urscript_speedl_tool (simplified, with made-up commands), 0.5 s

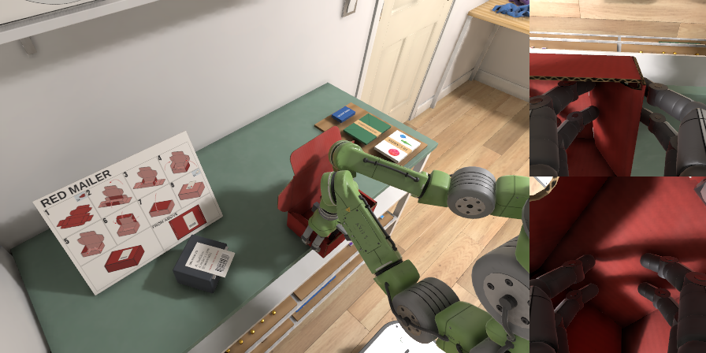R 238 882 668, 9 100 2, -99 9 4, 47, tips 19 -31 146, 18 32 146, -18 31 147, -18 -31 146. L 159 861 552, -5 100 8, -75 1 -66, 42, tips 18 26 147, 18 -32 147, -18 -29 147, -18 27 147. Base. Camera 1703, 0 73 68, 100 0 0

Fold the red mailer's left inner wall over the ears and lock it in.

right: speedl(in_tool([0.000, 0.000, 0.000, 0.00, 0.00, 0.00]), a=5)
right: rq_move(115)
right: set_thumb([0.000, 0.000, 0.000])
right: set_index([0.000, 0.000, 0.000])
right: set_middle([0.000, 0.000, 0.000])
right: set_ring([0.000, 0.000, 0.000])
left: speedl(in_tool([0.000, 0.017, 0.012, -0.05, 0.00, 0.00]), a=5)
left: rq_move(212)
left: set_thumb([0.000, -0.012, -0.005])
left: set_index([0.000, 0.026, -0.007])
left: set_middle([0.000, 0.029, -0.006])
left: set_ring([0.000, -0.027, -0.007])
set_base([0.000, 0.000, 0.000])
